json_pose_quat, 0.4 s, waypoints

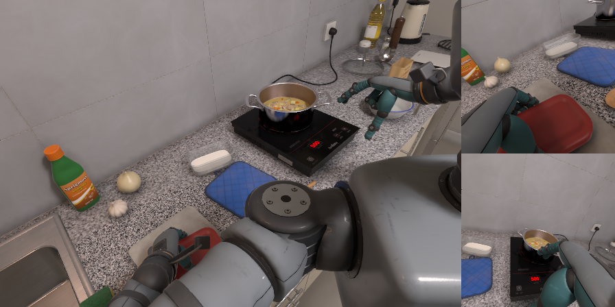R 418 -22 275, 10 45 -89, 93 27 24, 96, tips 15 -13 123, 24 105 124, 7 106 125, -10 40 66, -22 39 59. L 192 382 37, 24 -27 -93, -86 -51 -7, 94, tips 15 12 123, 20 -99 126, 4 -96 127, -13 -96 123, -27 -95 107. Camera -117 221 636, 74 9 -66, 6 -100 -7
{"right": {"position": [0.418, -0.022, 0.275], "rotation": [0.094, -0.565, -0.791, -0.217], "gripper": 0.096, "thumb": [0.015, -0.013, 0.123], "index": [0.024, 0.105, 0.124], "middle": [0.007, 0.106, 0.125], "ring": [-0.010, 0.040, 0.066], "little": [-0.022, 0.039, 0.059]}, "left": {"position": [0.192, 0.382, 0.037], "rotation": [0.056, 0.852, -0.491, 0.172], "gripper": 0.094, "thumb": [0.015, 0.012, 0.123], "index": [0.020, -0.099, 0.126], "middle": [0.004, -0.096, 0.127], "ring": [-0.013, -0.096, 0.123], "little": [-0.027, -0.095, 0.107]}}

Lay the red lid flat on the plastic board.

{"right": {"middle": [0.007, 0.107, 0.125], "little": [-0.021, 0.039, 0.058]}, "left": {"rotation": [0.057, 0.852, -0.491, 0.172], "gripper": 0.096, "thumb": [0.015, 0.016, 0.122], "index": [0.021, -0.105, 0.124], "middle": [0.003, -0.103, 0.126], "ring": [-0.013, -0.103, 0.122], "little": [-0.028, -0.100, 0.105]}}
